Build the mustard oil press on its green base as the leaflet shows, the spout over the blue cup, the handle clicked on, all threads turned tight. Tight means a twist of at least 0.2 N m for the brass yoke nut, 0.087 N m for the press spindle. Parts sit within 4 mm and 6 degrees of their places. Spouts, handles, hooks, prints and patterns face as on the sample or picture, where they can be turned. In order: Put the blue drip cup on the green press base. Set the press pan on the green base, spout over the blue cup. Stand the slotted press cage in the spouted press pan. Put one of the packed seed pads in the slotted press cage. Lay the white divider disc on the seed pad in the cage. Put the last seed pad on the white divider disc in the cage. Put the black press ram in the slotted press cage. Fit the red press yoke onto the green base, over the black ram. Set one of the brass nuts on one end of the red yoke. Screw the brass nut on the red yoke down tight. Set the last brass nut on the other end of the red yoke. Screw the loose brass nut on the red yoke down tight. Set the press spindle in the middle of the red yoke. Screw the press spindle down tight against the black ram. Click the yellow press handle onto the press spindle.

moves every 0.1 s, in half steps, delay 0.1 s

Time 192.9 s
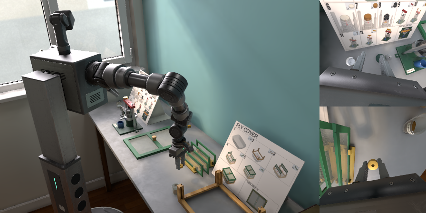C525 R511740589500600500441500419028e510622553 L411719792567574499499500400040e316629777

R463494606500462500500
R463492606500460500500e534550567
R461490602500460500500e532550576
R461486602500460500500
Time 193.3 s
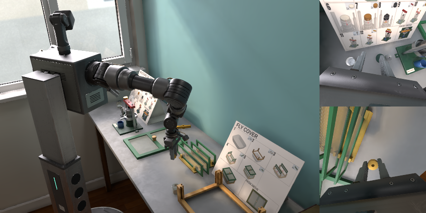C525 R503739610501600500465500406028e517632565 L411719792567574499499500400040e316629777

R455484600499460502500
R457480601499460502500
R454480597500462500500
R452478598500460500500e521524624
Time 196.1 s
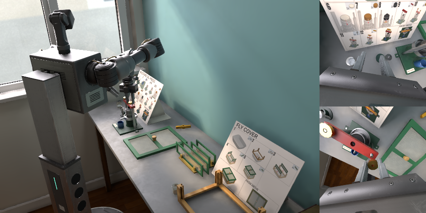C525 R442703714500600499594500466028e488609683 L411719792567574499499500400040e316629777

hold
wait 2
R506500512
R511500522
R508500523
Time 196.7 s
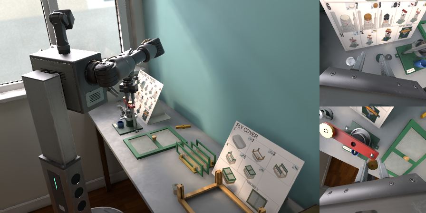C525 R443703715500600499594500466028e488609683 L411719792567574499499500400040e316629777

R504500515
R503498507
hold
hold
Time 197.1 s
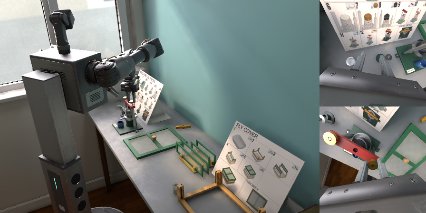C525 R444703718500600499594500466028e487609684 L411719793567574499499500400040e316629777

hold
hold
R500502500
R500506500
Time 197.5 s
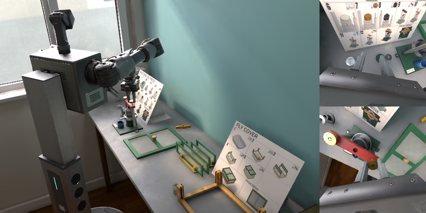C525 R444703718500600499594500466028e487609684 L411719792567574499499500400040e316629777

R500510500
R500512500
R500512500
R500512500
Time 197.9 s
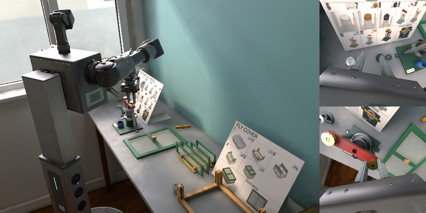C525 R444706718500600499594500466028e487611684 L411719792567574499499500400040e316629777

R499510497
hold
R498504499
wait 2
R498504499500526500492
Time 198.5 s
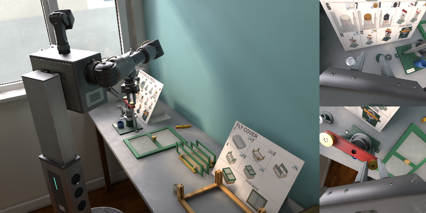C525 R444706718500600500594500466027e487612684 L411719792567574499499500400040e316629777

R498504499501558498500e503508499
R498504499503586499500e497496501
R499504497503602499500e497496501
R498504499500610500500
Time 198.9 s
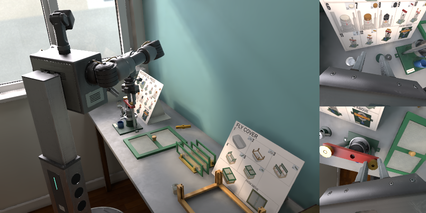C525 R444706718500600500572500430027e487611684 L411719792567574499499500400040e316629777

R498504499500612500500e503502499
R498504499502614501500e500496500
R498504499500614500500
R497504501502614501500e500502500
